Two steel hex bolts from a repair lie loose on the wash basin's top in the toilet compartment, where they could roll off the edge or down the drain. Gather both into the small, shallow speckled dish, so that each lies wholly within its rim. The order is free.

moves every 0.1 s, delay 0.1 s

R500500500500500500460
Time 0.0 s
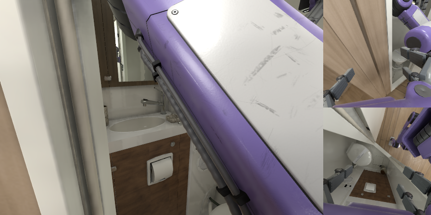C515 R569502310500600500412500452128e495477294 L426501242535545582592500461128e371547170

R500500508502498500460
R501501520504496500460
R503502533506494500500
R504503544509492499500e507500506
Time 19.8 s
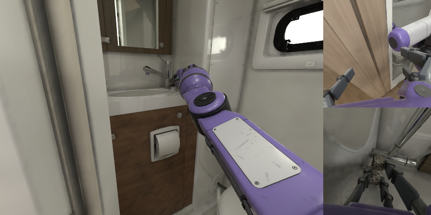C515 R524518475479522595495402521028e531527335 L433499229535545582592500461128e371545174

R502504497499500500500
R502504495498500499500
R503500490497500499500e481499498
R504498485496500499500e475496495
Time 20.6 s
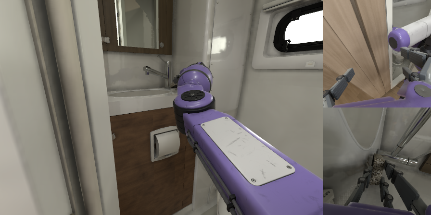C515 R527519466477529593493404528028e517525332 L433499229535545582592500461128e371545174

R504495476493500499500
R505496476494500499500
R504496477494500498500
R503496478493500498500
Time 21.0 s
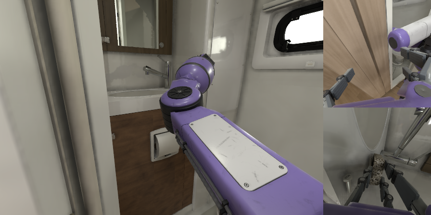C515 R529517456478539590491408538028e509523329 L433499229535545582592500461128e371545174

R503496481494501499500
R503496486496500499500
R502498492498500499500
hold
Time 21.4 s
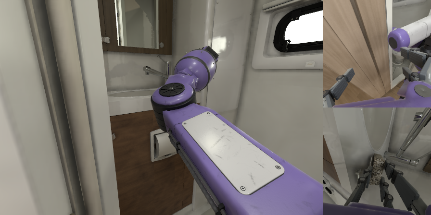C515 R530516448479546586489411545028e506520327 L433499229535545582592500461128e371545174

R500500500
hold
R500498500
R499494502500500501500
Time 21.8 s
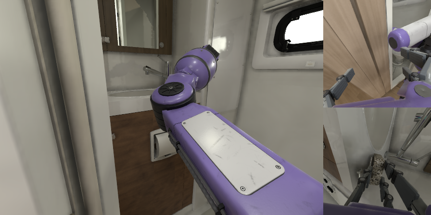C515 R531516447479547586489412546028e505520327 L433499229535545582592500461128e371545174

R499489503501500503500
R498482501502500508500
R497476497503500513500
R496476493501502520500e499481493
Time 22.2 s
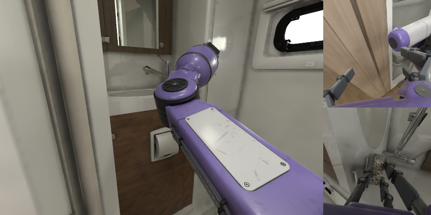C515 R530512448477545586494411545028e508517327 L433499229535545582592500461128e371545174

R496482490499504527500e495480491
R496491488496506532500
R495499488492508535500
R495502489491509536500
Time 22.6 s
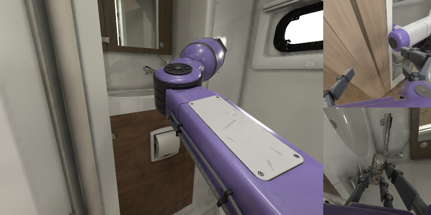C515 R529504444466535587531416545028e506510323 L433499229535545582592500461128e371545174

R495502488491509536500
R496502488490509536500
R496502488490508536500e493480486
R496503488489507536500
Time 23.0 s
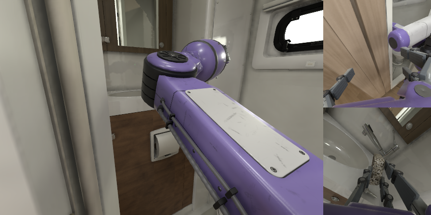C515 R527505439461526588575453547028e500504318 L433499229535545582592500461128e371545174

R496503488488506536500e495488490
R498504489487505535500e497493494
R499505489486504535500e497498497
R498504489486503536500e497499497
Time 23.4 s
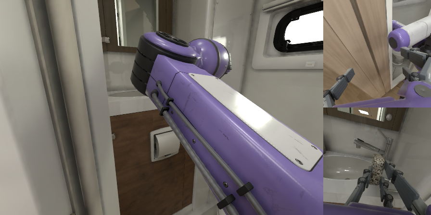C515 R525507434458519588591509542028e498498314 L433499229535545582592500461128e371545174

R498505489486503535500e498498497
R498504489486503535500e499495496
R499504489485503536500e498494495
R499506489485504535500e495499496
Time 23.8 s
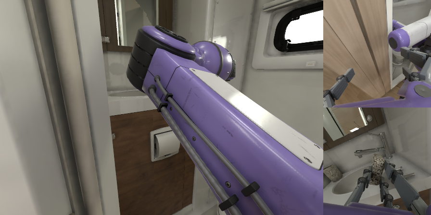C515 R524509428453513587572562529028e497497312 L433499229535545582592500461128e371544174

R498509490486504533500e494500496
R495515493486504531500e492504497
R495519495486504528500e492504497
R495525497486504522500e490510499
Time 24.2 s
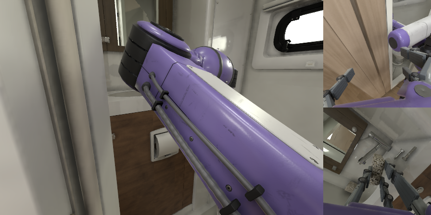C515 R523513424453508588532594508028e494497310 L433499229535545582592500461128e371545174

R495524499488504517500e491509499
R495520500492502511500e495506500
R497514501496501506500e499503501
R499511501
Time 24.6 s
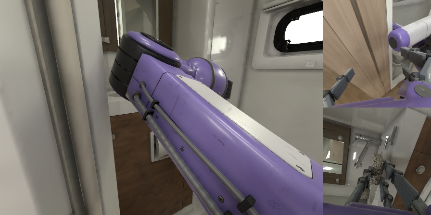C515 R521523424455511589505599491028e491500310 L433499229535545582592500461128e371545174

R499509502500500501500
R499507502
R499506501
hold
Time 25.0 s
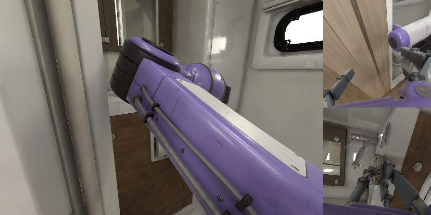C515 R520527424455511589503599489028e491502311 L433499229535545582592500461128e371545174

hold
R500502500
hold
R500500500500500500500
hold
